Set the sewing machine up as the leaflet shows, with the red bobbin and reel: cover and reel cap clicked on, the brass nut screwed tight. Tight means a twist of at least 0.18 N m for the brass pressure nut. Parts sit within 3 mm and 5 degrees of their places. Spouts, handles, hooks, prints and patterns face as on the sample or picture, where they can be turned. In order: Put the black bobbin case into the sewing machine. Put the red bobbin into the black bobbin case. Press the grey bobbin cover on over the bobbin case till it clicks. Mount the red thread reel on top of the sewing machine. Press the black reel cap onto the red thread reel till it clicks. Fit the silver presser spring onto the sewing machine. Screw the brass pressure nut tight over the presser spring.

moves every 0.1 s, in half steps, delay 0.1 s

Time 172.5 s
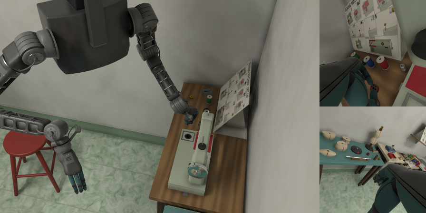C542 R419768438499600500552501415096t515488623i521606624m504606625r487607622e318708480 L546817567501600500432501426007t518469607i518439608m506456563r490458556e484730617

L477490405e504530444
L481500426500502500500
L487508452
L494512477500502500500
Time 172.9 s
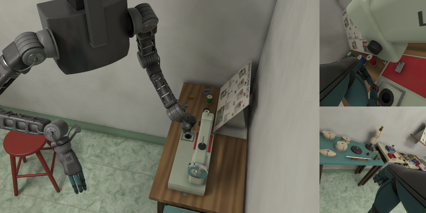C542 R419768438499600500552501415096t515488623i521606624m504606625r487607622e318708480 L542815551501600499432500427007t518469607i518439608m506456563r490458556e485736607

hold
L500502498
hold
hold
L500506500502500498500
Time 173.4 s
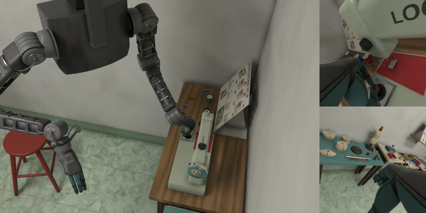C542 R419768438499600500552501415096t515488623i521606624m504606625r487607622e318708480 L541817546501600500431500428007t518469607i518439608m506456563r490458556e485737604

L500512500
L500518498502500498500
L500520498502500498500
L500520500
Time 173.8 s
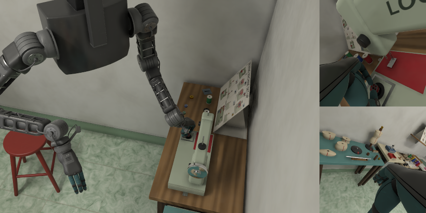C542 R419768438499600500552501415096t515488623i521606624m504606625r487607622e318708480 L541819546502600501431502428007t518469607i518439608m506456563r490458556e485738603

L500516500
L500514500
L500510500
L500506500
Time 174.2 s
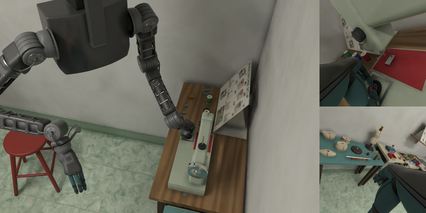C542 R419768438499600500552501415096t515488623i521606624m504606625r487607622e318708480 L541823546503600501431503428007t518469607i518439608m506456563r490458556e485738601

hold
hold
Lt500496498i502507497r500499500
Lt500499499i501502499r500499500
Lt500501500i500499500r500501500
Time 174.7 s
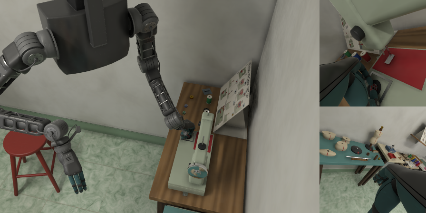C542 R419768438499600500552501415096t515488623i521606624m504606625r487607622e318708480 L541823546503600501431503428007t518469607i518439608m506456563r490457556e485738601

Lt500504501i499497500r500501500
Lt500506501i499494500
Lt500504500i499494500m500501505r500501504
Lt499503499i499496499m500500506r500501505
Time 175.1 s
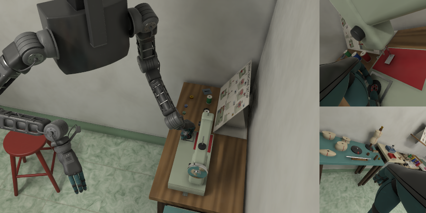C542 R419768438499600500552501415096t515488623i521606624m504606625r487607622e318708480 L541823546503600501431503428011t518471607i518436608m506456563r490458556e485738601

Lt499503499m500500506r500500506
L500502500m500500506r500501506
Lm500501505
Lr500501503
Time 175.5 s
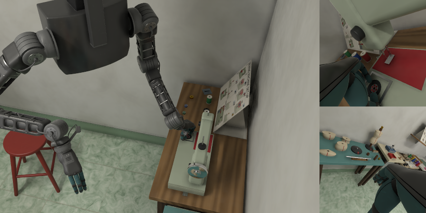C542 R419768438499600500552501415096t515488623i521606624m504606625r487607622e318708480 L541823546503600501431503428016t517475606i517432608m506456570r490459563e485738601

Lt500500501m500500502
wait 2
L497492505t500499501
L494484509
L489482518
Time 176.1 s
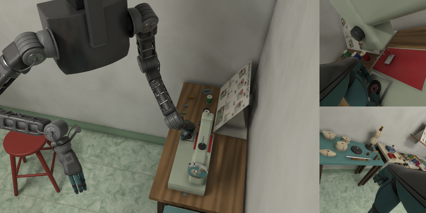C542 R419768438499600500552501415096t515488623i521606624m504606625r487607622e318708480 L541822546503600501431503428015t517474607i517432608m506457574r490460566e485738602

L486486525500498500500
L482492534500496500500t500500499
L480496538500494500500e487486531
L482498538502494500500
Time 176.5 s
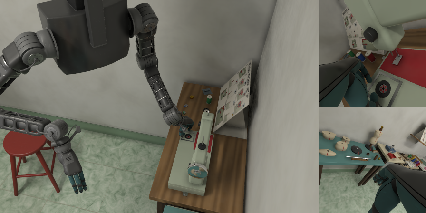C542 R419768438499600500552501415096t515488623i521606624m504606625r487607622e318708480 L539819550503600501432503427014t517474607i517432608m506457574r490460566e482736606

L488500537502494500500
L491500540500494500500
L493500550500492500500
L501496563500488500500
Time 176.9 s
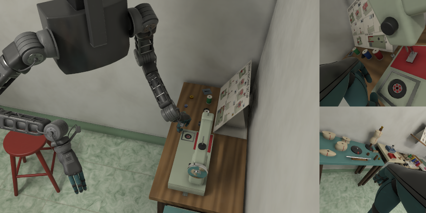C542 R419768438499600500552501415096t515488623i521606624m504606625r487607622e318708480 L536819558503600501435503424015t517474606i517432608m506457574r490460566e480734612

L508494568500488500500
L510494555500490500500e499482529
L509496537502492500500
L505498515
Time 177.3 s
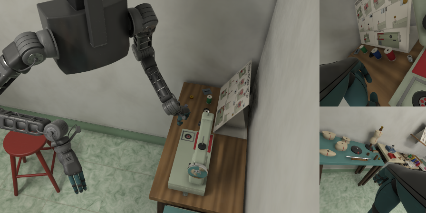C542 R419768438499600500552501415096t515488623i521606624m504606625r487607622e318708480 L536818571503600502441503420015t517474606i517432608m506457574r490460566e478730618

hold
hold
hold
hold
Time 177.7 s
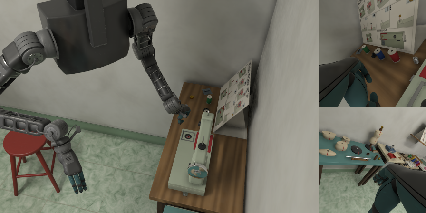C542 R419768438499600500552501415096t515488623i521606624m504606625r487607622e318708480 L537818573503600502442504418015t517474606i517432608m506457574r490460566e478729619

Lt501501501i500499502
Lt501506509i500492511m499499511
Lt500519517i501478517m498487533
Lt499530516i504469513m499458547
Lt501530507i506477505m501445536
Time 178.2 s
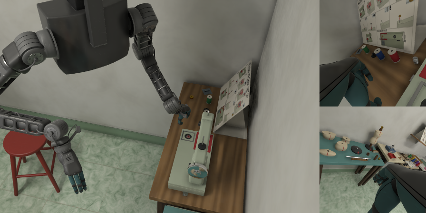C542 R419768438499600500552501415096t515488623i521606624m504606625r487607622e318708480 L537818573503600502442504418039t518487621i517414624m505451600r490460566e478729619

Lt498518500i505490500m502456516
Lt498508498i503495499m501475502
Lm500489499
Lm500495499
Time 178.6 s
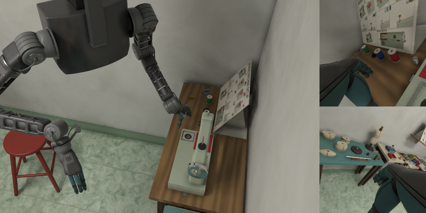C542 R419768438499600500552501415096t515488623i521606624m504606625r487607622e318708480 L537818573503600502442504418096t516511623i523396625m506396626r490460566e478729619

hold
L501500506t500489501i500511501m500512500
L503500518500496500500
L511500541500490500500t500486501i500512500m500511500
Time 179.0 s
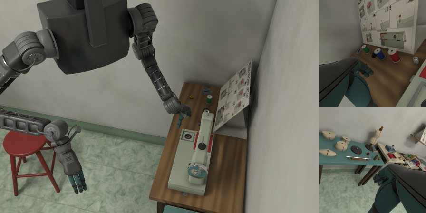C542 R419768438499600500552501415096t515488623i521606624m504606625r487607622e318708480 L537818573503600502442504418089t515505624i523402626m506401626r490460566e478729619

L522500563500484500500t500488500i500511500m500511500
L534500585502478502500t500488500i500511500m500512500
L541498600502474502500t500488500i500511500m500512500e507484525
L543498602502472500500t500489500i500511500m500512500e510484523
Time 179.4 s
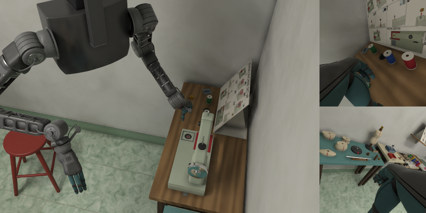C542 R419768438499600500552501415096t515488623i521606624m504606625r487607622e318708480 L542818587502600503453504412059t515490625i523416626m506416626r490460566e477727622

L540498596502474500500t500490500i500512500m500512500e511486518
L535498583502478500500t500491500i500512500m500513500e510490512
L533498571502480500500t500491500i500506500m500508500
L534498575502480500500t500492500i500506500m500506500
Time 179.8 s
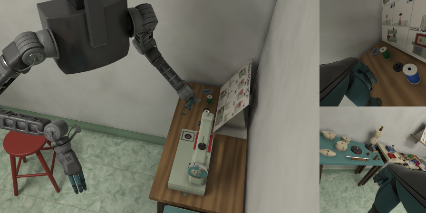C542 R419768438499600500552501415096t515488623i521606624m504606625r487607622e318708480 L550818605501600505468505405032t515478625i523431626m506431626r490460566e479724626

L540498586502476500500t500496500
L546498597502474502500t500499499i500502499m500502499
L551498603502472500500t500494498i500504499m500504498r500500499e537496503
L555500602502472500500t500498500i500501500m500501500r500500501e547498502
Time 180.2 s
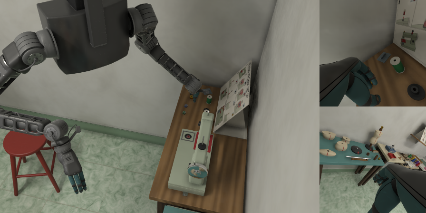C542 R419768438499600500552501415096t515488623i521606624m504606625r487607622e318708480 L558817623500600506485506401022t515472624i523435625m506436625r490460566e482724627

L559502601502470500500r500500501e556500494
L560504593502470500500e563504487
L560504587502472500500m500499500
L559508579504474499500
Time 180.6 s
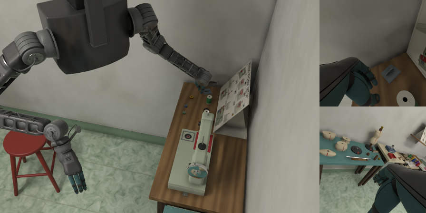C542 R419768438499600500552501415096t515488623i521606624m504606625r487607622e318708480 L570818642499600507505507400019t515470624i523436625m506436625r490460567e493724626

L558512573504476499500
L547516557502480500500
L526520534502488500500
L509518515502494500500
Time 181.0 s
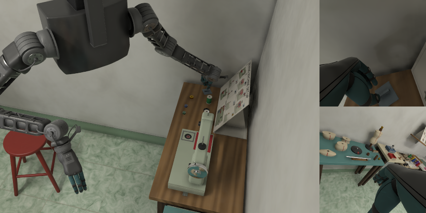C542 R419768438499600500552501415096t515488623i521606624m504606625r487607622e318708480 L580820656498600508521508402020t515470624i523436625m506436625r490460567e509724620

hold
L500502502
hold
hold
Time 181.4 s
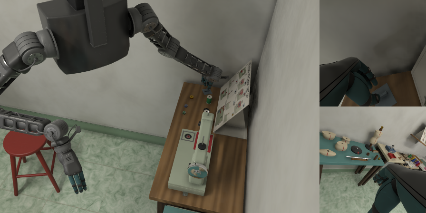C542 R419768438499600500552501415096t515488623i521606624m504606625r487607622e318708480 L581822657498600508522509403020t515470624i523436625m506436625r490460567e513724617

L500506498
L502514498
L504524497
L504528497
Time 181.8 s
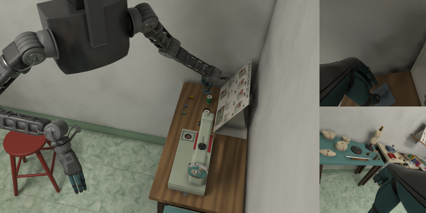C542 R419768438499600500552501415096t515488623i521606624m504606625r487607622e318708480 L581824657498600509522509403020t515470624i523436625m506436625r490460567e514724616

L502526500
L502520500t500495500i500505500m500505500
L500512500
L500508500t500495500i500505500m500505500
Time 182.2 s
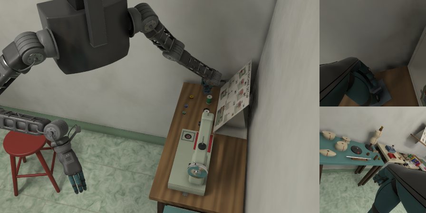C542 R419768438499600500552501415096t515488623i521606624m504606625r487607622e318708480 L581829656498600509522509403015t515468624i523439626m506438625r490460567e519725611

Lt500495500i500505500m500505500
Lt500495500i500505500m500505500
Lt501495500i500506500m500505500
Lt501493499i500500499m500500499
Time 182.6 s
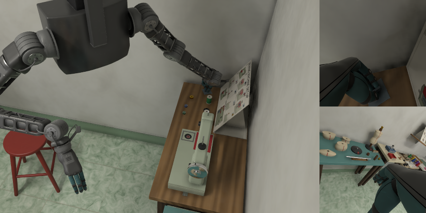C542 R419768438499600500552501415096t515488623i521606624m504606625r487607622e318708480 L582829656498600508522509403007t514465625i524444626m506443626r490460567e520725610

Lt501493499i500499499
Lt502491497i499506498m500505498r500500499
Lt502486495i498511497m500510497r500500497
Lt503481492i497515495m499513495
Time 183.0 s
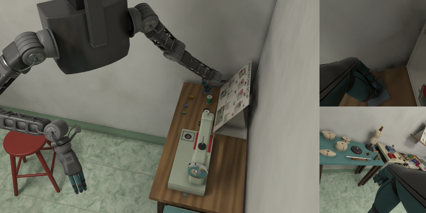C542 R419768438499600500552501415096t515488623i521606624m504606625r487607622e318708480 L582829656498600508522509403002t515461625i524444626m506444625r490460566e520725610

Li497512495m499510495r500500497
L495498497t502480492r500500497
L493486493500502500500r500500497
L483476485500510500500i498511496r500500497
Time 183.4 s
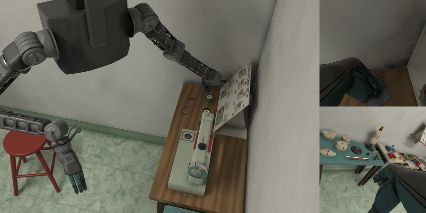C542 R419768438499600500552501415096t515488623i521606624m504606625r487607622e318708480 L581829656498600509522509403001t514462624i523446625m506446625r490460562e520725610

L471472473500522500500
L456476457500532500500r500499497
L448480446500538500500e407488560
L447482443500540500500
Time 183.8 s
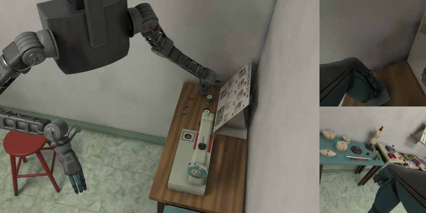C542 R419768438499600500552501415096t515488623i521606624m504606625r487607622e318708480 L575824650500600509506509401001t514462624i524447626m506446625r490459558e505725620

L448484438498540500500i497510496r500499498
L449486434498540500500
L449486432500540500500
L453486431500540500500r500499499
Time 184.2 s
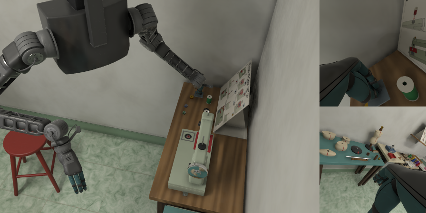C542 R419768438499600500552501415096t515488623i521606624m504606625r487607622e318708480 L564820637502600508478509403001t514462624i523446626m506446625r490458556e489722629

L453488429498540500500e460476528
L452490427498540500500e468474526
L454488427500540500500
L457488431500538500500
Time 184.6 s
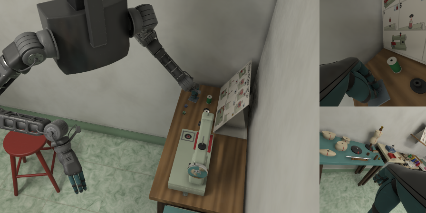C542 R419768438499600500552501415096t515488623i521606624m504606625r487607622e318708480 L555818623504600508452509413001t514462624i523446626m506446625r490457555e480717634

L462490436500534500500
L465492439498532500500
L464492437498534500500e494484511
L464492433500536500500e500484512
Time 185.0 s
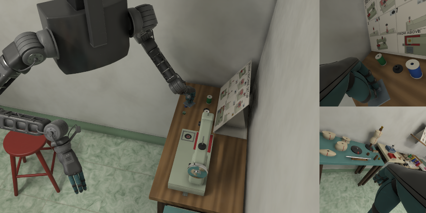C542 R419768438499600500552501415096t515488623i521606624m504606625r487607622e318708480 L547816610505600506433508426001t514462624i523446626m506446625r490457555e475714637

L466490427500538500500
L470490422500540500500
L471490420498540500500
L477492419500540500500e519500503
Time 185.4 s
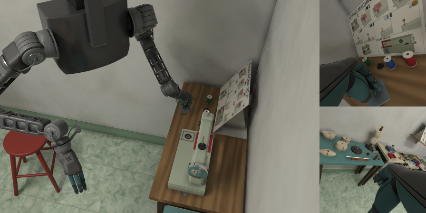C542 R419768438499600500552501415096t515488623i521606624m504606625r487607622e318708480 L540814595507600505416508447001t514462624i523446626m506446625r490457555e475712638

L483492418500540500500
L491492414500540500500
L493494414498540500500
L501496414498540500500e541514491
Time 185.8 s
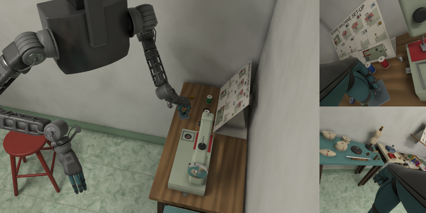C542 R419768438499600500552501415096t515488623i521606624m504606625r487607622e318708480 L537812578508600503404508472001t514462624i523446626m506446625r490457555e480712638

L509496417498538500500e548514487
L515496416500538500500e552516482
L515496412500538502500e551518479
L515498414500538500500e553518476
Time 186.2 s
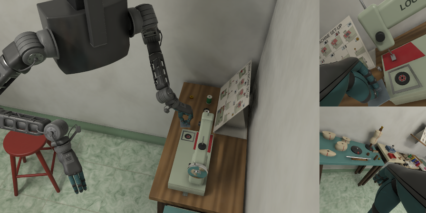C542 R419768438499600500552501415096t515488623i521606624m504606625r487607622e318708480 L539812561508600500400508499001t514462624i523446626m506446625r490457555e488716635

L516498420498536500500
L511504439498528500500
L507508460498518500500
L503510481
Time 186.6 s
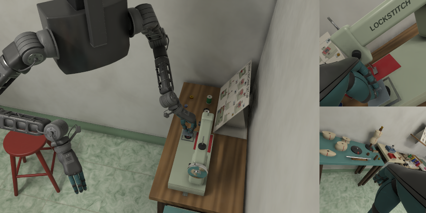C542 R419768438499600500552501415096t515488623i521606624m504606625r487607622e318708480 L541812548508600498402508519001t514462624i523446626m506446625r490457555e498719630

L501506494500502500500
hold
hold
hold
L502506502498498502500
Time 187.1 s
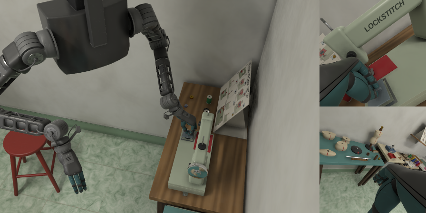C542 R419768438499600500552501415096t515488623i521606624m504606625r487607622e318708480 L541813545507600498403508523001t514462624i523446626m506446625r490457555e498720629

L504512501496498503500
L504518501496498501500
L502518500
L500518500
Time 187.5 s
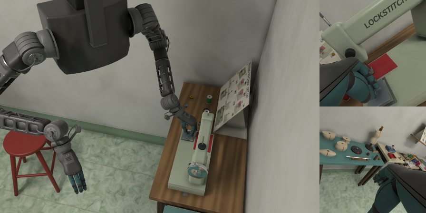C542 R419768438499600500552501415096t515488623i521606624m504606625r487607622e318708480 L542816545507600496403507521001t514462624i523446626m506446625r490457555e498721628

L500518500
L500518502
L500526502
L501530504
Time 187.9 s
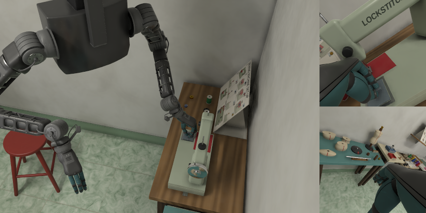C542 R419768438499600500552501415096t515488623i521606624m504606625r487607622e318708480 L542817545507600495403507522001t514462624i523447626m506446625r490457555e497722627

L501534504
hold
hold
L501524504
L501514504e504504497
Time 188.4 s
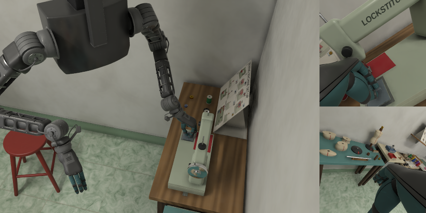C542 R419768438499600500552501415096t515488623i521606624m504606625r487607622e318708480 L542817545506600495403507522000t513462624i523447626m506446625r490457555e497722627

L501504504
L501496504
hold
L500496502
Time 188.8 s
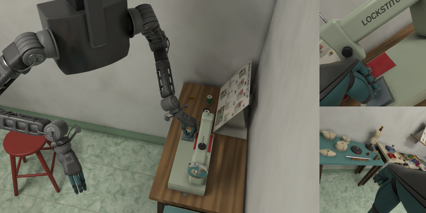C542 R419768438499600500552501415096t515488623i521606624m504606625r487607622e318708480 L542817545506600496403507522001t514462624i523447626m506446625r490457555e498722628

L500496502500500500500
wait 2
Lt501489497i499505498m500505498
Lt499500500i500501500m500501500
Lt500502500i500498500m500498500
Lt500504500i500496500m500496500
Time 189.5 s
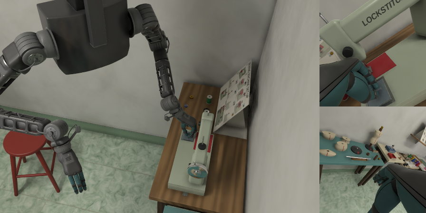C542 R419768438499600500552501415096t515488623i521606624m504606625r487607622e318708480 L542817545506600496403507521002t514463625i523446626m507445626r490457555e498722628

Lt500507499i500490499m500492499r500501503
Lt501505500i500492500r500502506
Li500496500m500496500r500502508
Lt501500500
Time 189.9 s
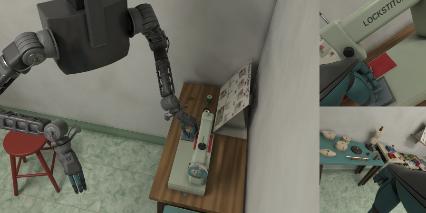C542 R419768438499600500552501415096t515488623i521606624m504606625r487607622e318708480 L542817545506600496403507521016t514469624i523438625m506438625r490458558e498721628

Lr500500504
hold
Lr500500502
hold
hold
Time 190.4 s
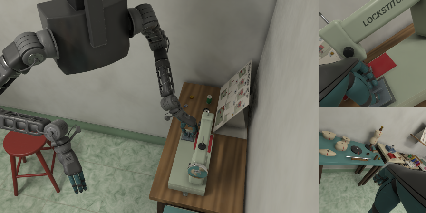C542 R419768438499600500552501415096t515488623i521606624m504606625r487607622e318708480 L542817545506600496403507521017t515469624i523437626m507437625r490459566e498721628

L498490502
L495480507
L484480521
L470490538t500506500i500494500m500494500
L465504553500500502500t500513500i500488500m500488500
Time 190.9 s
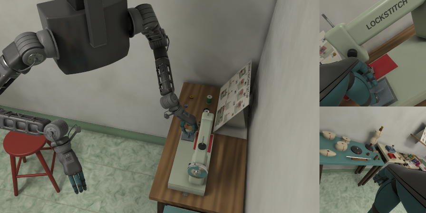C542 R419768438499600500552501415096t515488623i521606624m504606625r487607622e318708480 L541814547506600496403507521017t515469624i523437626m507437625r490459566e498719630

L474510558502500502500e489470530
L509508559502500502500t500507500e511466526
L541502558502500502500e529462523
L556498549501500504500
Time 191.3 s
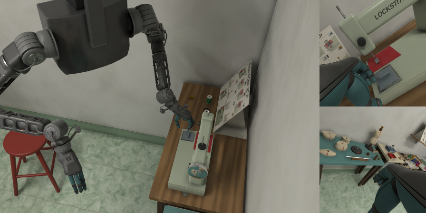C542 R419768438499600500552501415096t515488623i521606624m504606625r487607622e318708480 L536815558505600497403506522041t515481624i523426626m507425625r490459566e496713636

L555496537
L560494530502502502500
L571492534502502502500e550472505
L589490541503500504500e562464503
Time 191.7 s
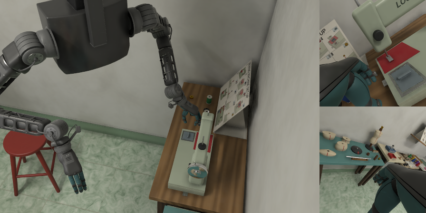C542 R419768438499600500552501415096t515488623i521606624m504606625r487607622e318708480 L548814566503600497403504522042t515482624i523425626m507425625r490459566e502707639

L597490543503500504500e567460500
L593494542503500504500e562466495
L579500534e549474491
L553508523502500502500e530490488
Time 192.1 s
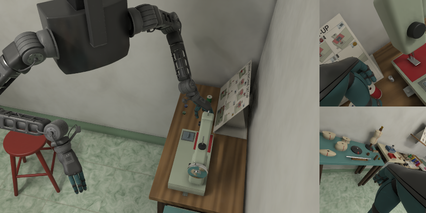C542 R419768438499600500552501415096t515488623i521606624m504606625r487607622e318708480 L566812574501600499403501523042t515482624i523425626m507425625r490459566e515700639

L526514511
L507514505
hold
hold
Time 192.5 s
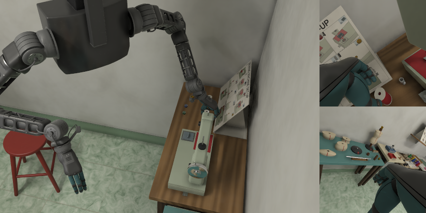C542 R419768438499600500552501415096t515488623i521606624m504606625r487607622e318708480 L573814578500600500403500523042t515482624i523425626m507425625r490459566e519700637

hold
hold
L500508498
L500516498
L499526496
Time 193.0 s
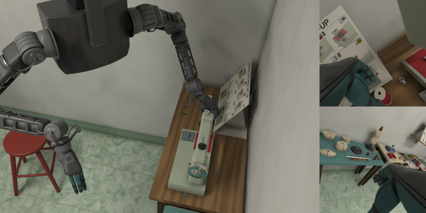C542 R419768438499600500552501415096t515488623i521606624m504606625r487607622e318708480 L573815578500600500403500523042t515482624i523425626m507425625r490459566e519700637

L498532498
L500528498
L500522500t500494500i500506500m500505500
L502514500
